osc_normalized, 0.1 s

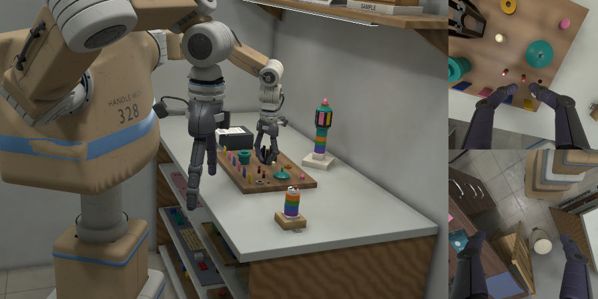R 313 -264 354, 0 0 -100, 0 100 0, 126, tips 0 -74 146, 0 74 147. L 334 595 88, 0 0 -100, 77 -64 0, 18, tips 0 18 146, 0 -17 147. Base. Camera 489 -1042 701, -17 93 -34, 98 20 5

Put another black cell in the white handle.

[0.000, 0.000, 0.000, 0.000, 0.000, 0.000, -1.00, 0.000, 0.000, 0.000, 0.000, 0.000, 0.000, 0.001, -0.003, 0.000, 0.000, 0.000, 0.000, 0.72, 0.000, 0.000, 0.000, 0.000, 0.000, 0.000, 0.000, 0.000, 0.000]
